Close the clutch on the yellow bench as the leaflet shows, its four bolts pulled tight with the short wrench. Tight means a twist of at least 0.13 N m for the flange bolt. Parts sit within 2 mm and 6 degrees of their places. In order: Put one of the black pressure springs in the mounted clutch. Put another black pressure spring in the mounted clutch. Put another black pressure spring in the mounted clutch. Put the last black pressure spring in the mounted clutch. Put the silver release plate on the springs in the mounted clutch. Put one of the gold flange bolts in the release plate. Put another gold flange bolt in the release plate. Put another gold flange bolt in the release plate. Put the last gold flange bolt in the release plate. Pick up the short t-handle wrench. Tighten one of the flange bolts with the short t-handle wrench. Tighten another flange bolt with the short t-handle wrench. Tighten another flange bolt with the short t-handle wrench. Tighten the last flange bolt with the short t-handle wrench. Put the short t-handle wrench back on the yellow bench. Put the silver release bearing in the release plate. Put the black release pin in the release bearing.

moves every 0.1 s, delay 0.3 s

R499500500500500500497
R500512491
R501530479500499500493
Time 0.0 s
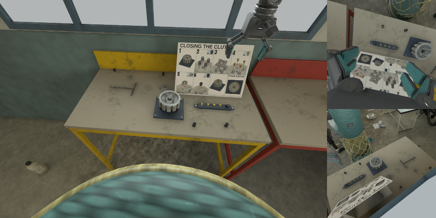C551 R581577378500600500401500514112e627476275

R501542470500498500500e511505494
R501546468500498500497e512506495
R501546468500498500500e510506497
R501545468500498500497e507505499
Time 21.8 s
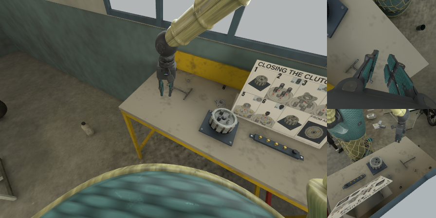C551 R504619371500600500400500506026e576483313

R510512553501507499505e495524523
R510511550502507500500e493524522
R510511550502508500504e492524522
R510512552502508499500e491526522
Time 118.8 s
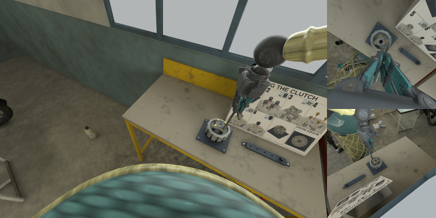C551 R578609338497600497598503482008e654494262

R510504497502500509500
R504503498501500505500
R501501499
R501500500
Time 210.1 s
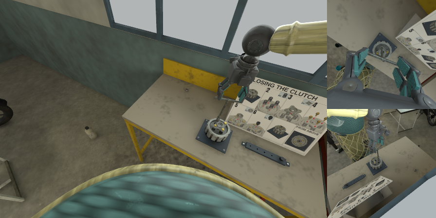C551 R572607352500600500600500496076e660514277

R499500499500492500500
hold
hold
R500510500499492500500
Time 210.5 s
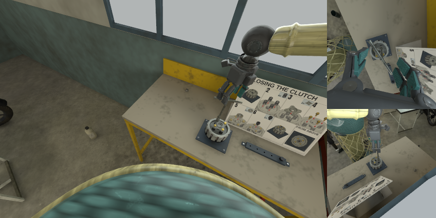C551 R572607352500600500588500547076e662519278

R500518500499489500460e503512506
R500514500500511500460e501506504
R500505500501537500460e497494500
R499499500501549500460e494487499
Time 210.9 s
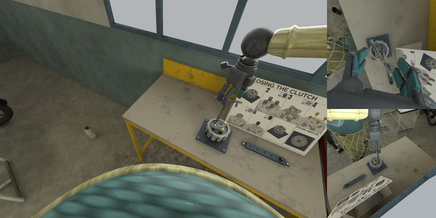C551 R572609352500600500586500551076e663520279

R498498500500551500490
R499499500500551500479
R500500500500551500500e493487498
R500500499500552500500
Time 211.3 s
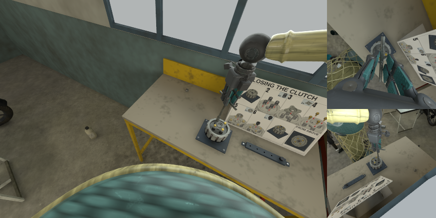C551 R572613352500600500600500503016e662519280

R500500500500552500500e493486498
R499500500500552500500
R499500500500552500500
R499499500500553500500e487480498
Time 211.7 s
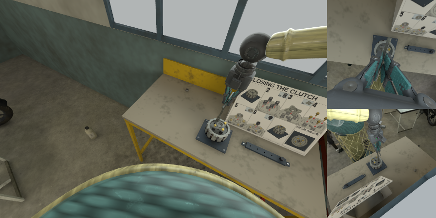C551 R572613352500600499579500439008e658512279

R499499499500554500500
R499499499500554500500e484478498
R499499500500554499500e482478500
R499499500500554499500
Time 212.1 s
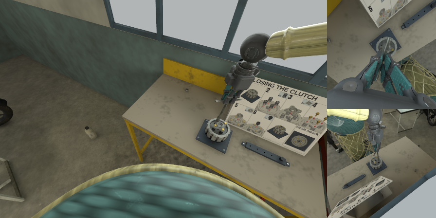C551 R573613352499600500502500400008e654504278

R500499500499554500500
R500499500499554500500e474473500
R499499499499554499500
R499499499499553499500e467472502
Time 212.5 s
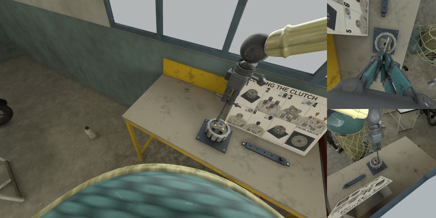C551 R572613352499600501428500430008e646495277

R499499499498554499500
R499499499498554500500e461473503
R499499499499554500500
R499499498499554500500e458476503
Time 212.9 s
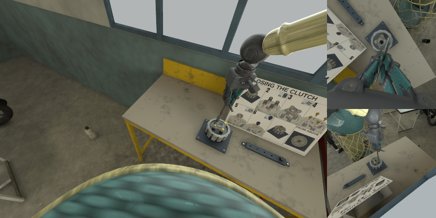C551 R573613352500600502400499504008e634483276

R499499499499553500500
R499499499499554500500
R499499499499554500500e453482503
R499499499500554500500
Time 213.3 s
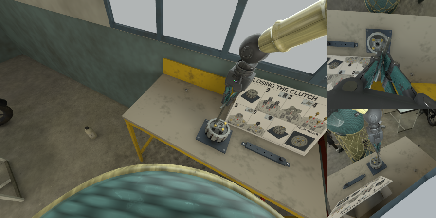C551 R573613352501600501435500576008e615471277

R500499499500553499510e451486504
R500499500500539499507
R499499501500517499500
R500500500
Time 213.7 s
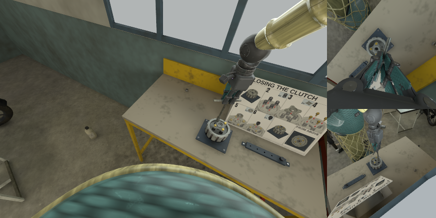C551 R573613352499600500511500599008e596463278

R501500499500500499540
R500494499500494499540
R499484500500486500540
R499484500500472500540e529502486
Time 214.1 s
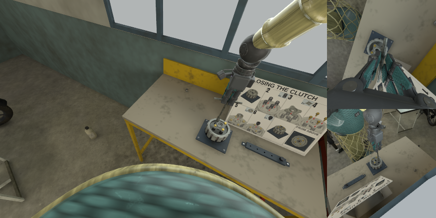C551 R573613352500600500536500593015e586460279

R501493500500457500519e542510492
R502499501499448500500e550517496
R501501501499445500500
R499500500500445500500e550522498
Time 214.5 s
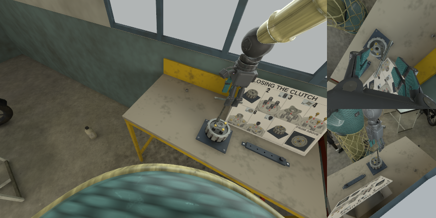C551 R573608352501600500506500600076e592460275

R498500499500446500500
R500500500500446500500e547527499
R500500501500445500500
R500500501500445500500e542531500
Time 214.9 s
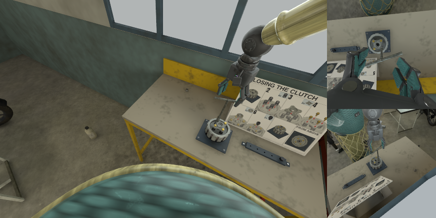C551 R573607352500600500430500572076e614468274

R499500500500445500500
R500500500500445500500e535530501
R500500500500445500500
R500501500499446500500e527529502
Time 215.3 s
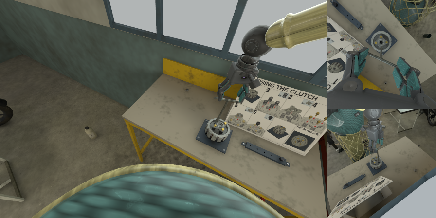C551 R573607352500600500400500496076e632480274

R499500500499446500500
R499500500500446500500e521526502
R499500500500447500500
R500500500500447500500e517522502
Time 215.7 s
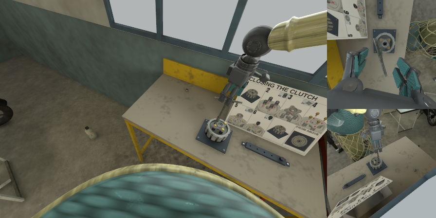C551 R573607352500600500435500424076e646493275

R500500500500447500500
R500500499500448500500e513520502
R499500500500448500500
R499500500500448500500e510519503
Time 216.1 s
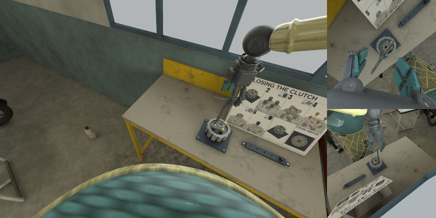C551 R573608352499600500511500401076e654503276

R499500500500448499500
R500500500500448499500e509517502
R499500500500448500500
R500500500499447500500e508516502
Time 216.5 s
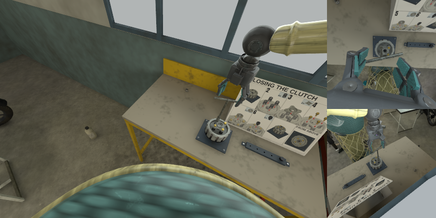C551 R573608352500600500579500438076e659511277

R500500500500448500500
R499500500500451500500
R499500500500470500500e503508502
R499500500500490500500
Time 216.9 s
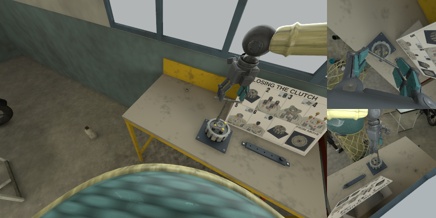C551 R573607352500600500599500513076e662518278

hold
R500499500500500500500
hold
hold
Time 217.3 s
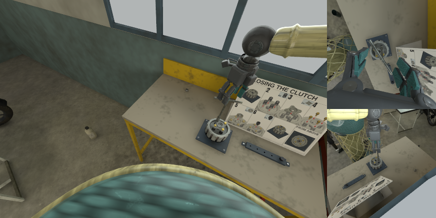C551 R573608352500600500588500548076e664522278

R499510499500492500500
R499519499500489499460
R499515500500511500460
R499505501500537500460e498495501
R499499500500550500460e496490499
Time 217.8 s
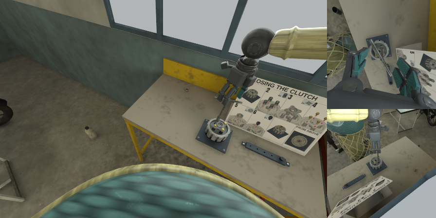C551 R573610352500600500584500554075e664522279

R499499499500553500465
R499499500500552500500e494487498
R499499500500552500500
R500499500501553500500e494487498
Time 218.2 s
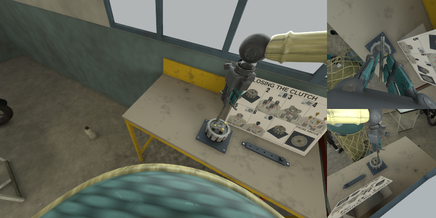C551 R573613352500600499599500512021e663521280

R500499500501553500500
R499499500500552500500
R499499500500552500500e490483499
R499499500500553499500
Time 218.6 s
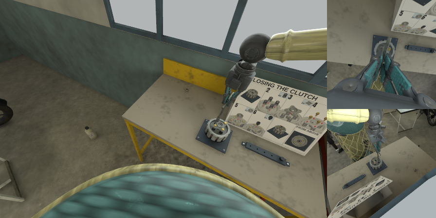C551 R573613352499600500572500430008e660515279

R499499499500552499500e488482499
R499499499500552500500
R500499500500552500500e485479499
R500499500500554500500
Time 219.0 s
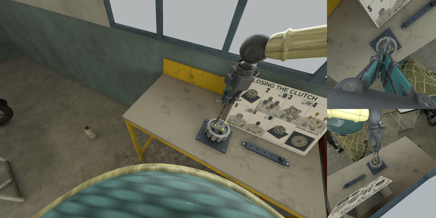C551 R572613352499600500511500401008e656508278

R499499500499554499500e479476501
R499499500499554499500
R499499499499555499500e474473500
R500499499499556500500
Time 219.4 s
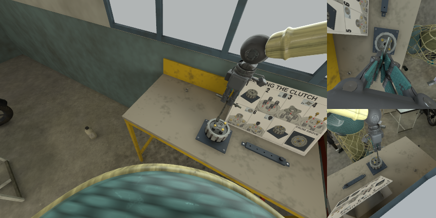C551 R573613352498600501429500430008e650499277

R499499499499555500500e469472501
R499499499498555500500
R499499499498555500500e463472503
R499499498498555500500
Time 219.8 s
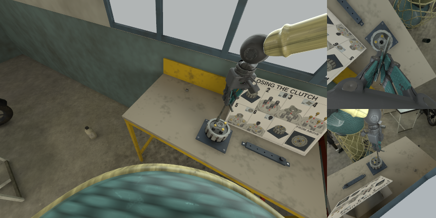C551 R573613352499600502400499495008e639488276

R499499498499555500500e458474502
R498499499499555500500
R498499499499555500500e454477503
R499499499500547500500
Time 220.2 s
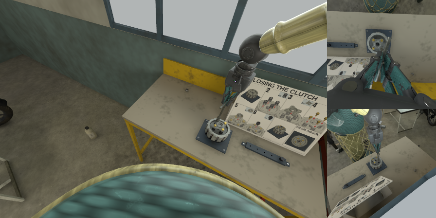C551 R573613352500600501429500571008e623475277

R499499499500527499500
hold
hold
R499497499500499499500
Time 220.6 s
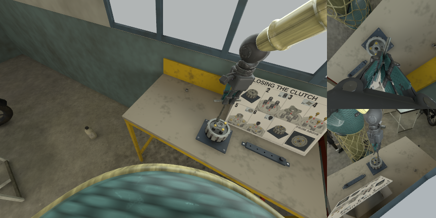C551 R573613352500600500502500600008e606466278

R499495499500497499500
R499487500e504497491
R499481500500495499500
R500487499500476500500
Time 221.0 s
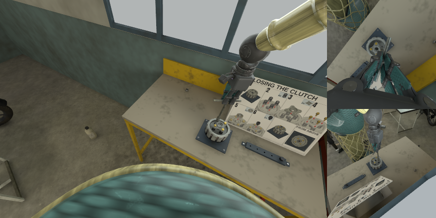C551 R572613351500600500504500600008e603465278

R500496500500456500500e542518495
R501500501500447500500e550525498
R501500501500445501500
R499499500500445501500e545530499
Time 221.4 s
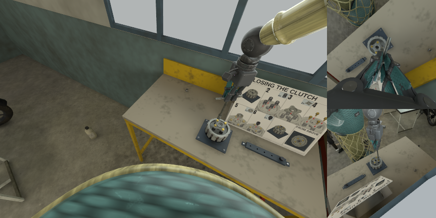C551 R573608352501600500487500599008e608466274

R499499500500445500500e541531500
R499500500500445500500e537530501
R500500500500445500500e534530501
R500500500500445500500
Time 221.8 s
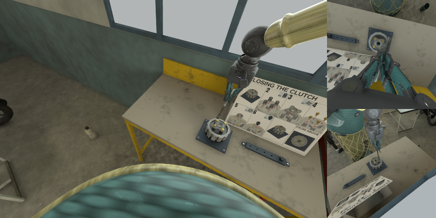C551 R572608352500600500413500549008e628477274

R500499500500445500500e527528501
R499499500500445500500e525528502
R499500500500445500500e522527502
R500500500500446500500
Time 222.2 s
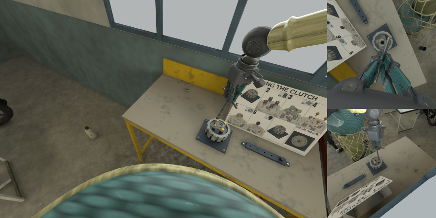C551 R572608352500600500405500468008e643490274

R500500500500447500500e516522502
R499499500500448500500e515522503
R499499499500448499500
R500500500500447499500e511519502
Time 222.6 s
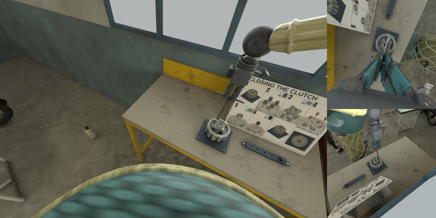C551 R573608352499600500459500409008e652501275

R499500500500447500500
R499500500499448500500e510518503
R500499499500448500500
R502500496502458503500
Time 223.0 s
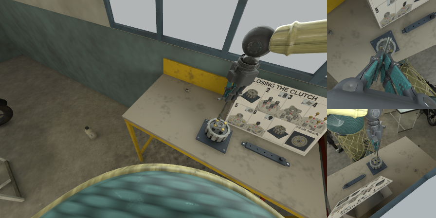C551 R573608352500600500536500407008e658509277

R505501490503474506500
R508501486504484509500e527528471
R509501485505487510500e528532467
R510502486504487510500
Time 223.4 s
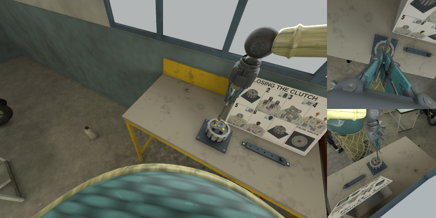C551 R573608350497600501586503450008e663517276

R509502486504487510500
R506503487504488509500
R505504489503490508500
R504504493502494505500
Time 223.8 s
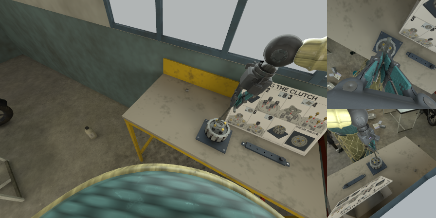C551 R577609345481598505593520470008e674530263

R502503497
R500501499500499500500
hold
hold
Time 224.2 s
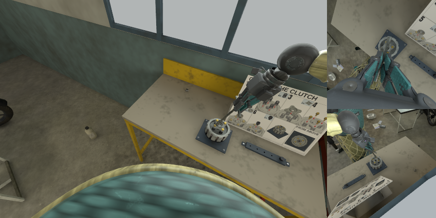C551 R580611341471595506594530482008e681540252

R499501500
R498502501
R497502501
R496500501
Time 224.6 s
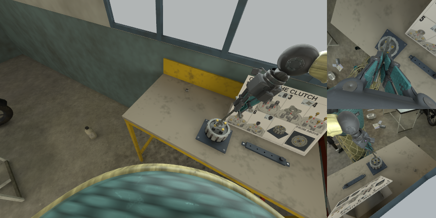C551 R580611341471595506594530483008e681540252

hold
R497499500
R497499500
R497499500
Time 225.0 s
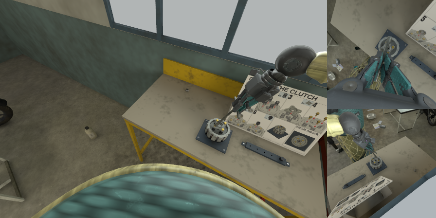C551 R579612341471595506594530482008e681540253

R497500500501496500500
R498500500502492500500
R499499500502490500500
R499499500502491500500
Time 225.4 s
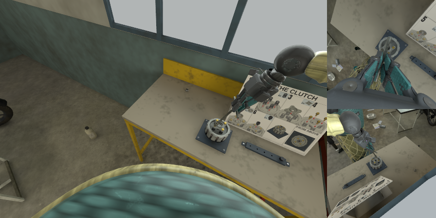C551 R578612341471596506594529483008e680539254

R499500500500498501500
R498500500498506501500
R498500500497510501500
R498499500497510501500e500502501
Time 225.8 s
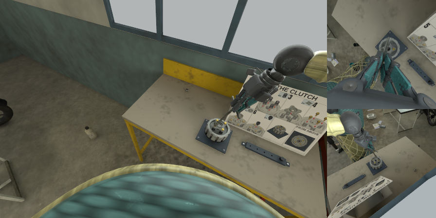C551 R578612341471596506596529496008e680539254

R499499500497510501500
R499499500497510501500
R499500499497510501500
R499500499498508501500
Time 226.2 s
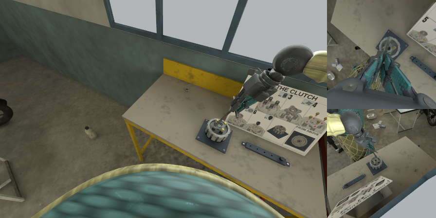C551 R578612341471596506594530484008e680539255

R499499500499501500500
R499499500501494500500
R499500500502491500500
R499500499502491500500
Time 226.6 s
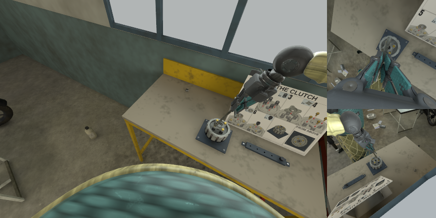C551 R578612341471595507590530469008e680539254

R498499500501494499500
R497499500500497498500
hold
hold
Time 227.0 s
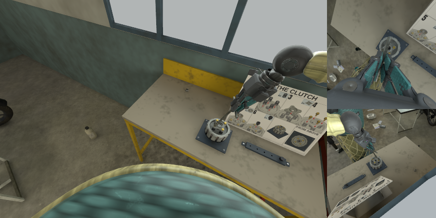C551 R578612341471595506594530481008e680539255

R499500500
hold
hold
R496500501499500498500
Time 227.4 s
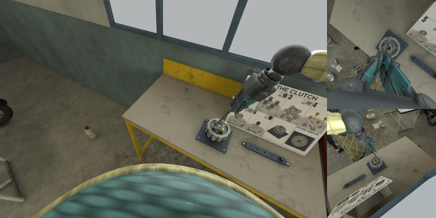C551 R577612341472596506594528482008e679538256

R493500501499500497500
R489500502499500495500
R487500502498500493500
R487501503498500492500
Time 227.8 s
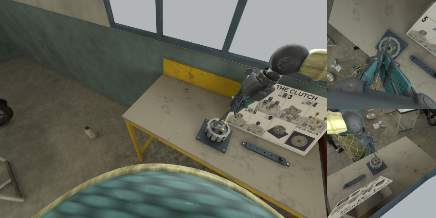C551 R576612342474596505595526482008e678537257

R487501503498500493500
R489501502498500493500
R490502501499500494500e486488520
R492502501499500495500
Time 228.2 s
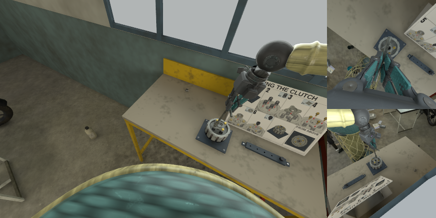C551 R572612342485599503597515482008e673529266

R494503501499500497500
R497503501499500499500
hold
hold
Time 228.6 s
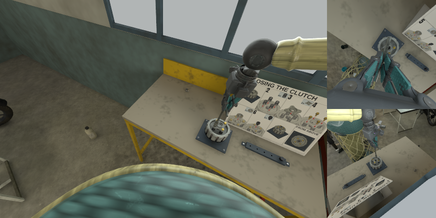C551 R568612343494600502598507481008e666522275

R501503499499500498500
R501503499498504495500
R501503499498522496500
R500503499498542499500e491488503
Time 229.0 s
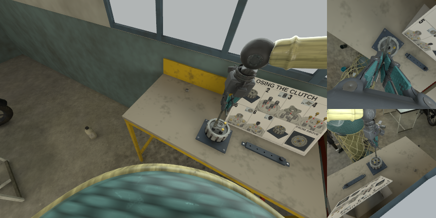C551 R567612343495600501598505481008e665521276

R500503499499551500500e493488501
R500503499499553500500
R500503499499554501500e490486500
R499503499499554501500e492487499
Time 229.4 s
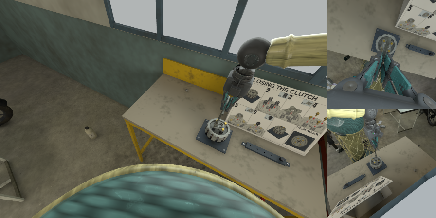C551 R568612343500600500587500451008e662516277

R499502499500553501500
R500502499500553501500e489484498
R500502500499554501500e489484498
R499502500499554501500e487482499
